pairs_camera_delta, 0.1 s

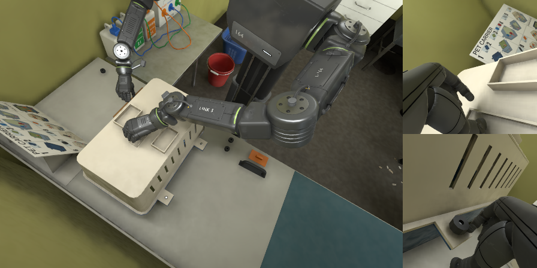R -311 -151 886, 3 64 77, -2 77 -64, 26, tips 13 12 104, 13 65 105, 5 37 62, -8 34 56, -18 33 50. L -222 3 649, -41 48 77, 86 -7 50, 17, tips 13 -19 104, 13 -60 105, 6 -37 62, -8 -34 56, -18 -33 50. Base. Camera 903, 12 -44 -89

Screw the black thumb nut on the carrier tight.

R: position x=+2 y=+8 z=-9 rotation rx=+3.8 ry=+0.2 rz=-9.2 grip=-5 thumb thumb_x=+0 thumb_y=+2 thumb_z=+0 index index_x=+0 index_y=-4 index_z=+0 middle middle_x=+0 middle_y=+0 middle_z=+0 ring ring_x=+0 ring_y=+0 ring_z=-1 little little_x=+0 little_y=+0 little_z=+0 | L: position x=-1 y=+6 z=+9 rotation rx=-0.2 ry=-0.2 rz=+0.0 grip=+18 thumb thumb_x=-1 thumb_y=+19 thumb_z=+1 index index_x=+0 index_y=+0 index_z=+0 middle middle_x=+0 middle_y=+0 middle_z=+0 ring ring_x=+0 ring_y=+0 ring_z=+0 little little_x=+0 little_y=+0 little_z=+0 | base forward=+0 left=+0 turn_left=+0.0
